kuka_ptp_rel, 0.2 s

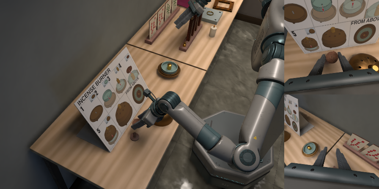R joints 117 51 -122 140 -130 52 85, 557 -154 1010, 58 33 -75, 40 -91 -9, 39. L joints 10 62 -1 113 -119 77 11, 585 504 878, 52 -9 -85, -18 -98 0, 54. Torso joints 680. Camera 369 1193 1867, 19 -65 -74, -95 -30 3

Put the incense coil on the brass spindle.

L: PTP_REL {A1 3.88, A2 -2.85, A3 -4.21, A4 5.54, A5 -3.71, A6 4.52, A7 6.33}
L: GRIP(51.4)
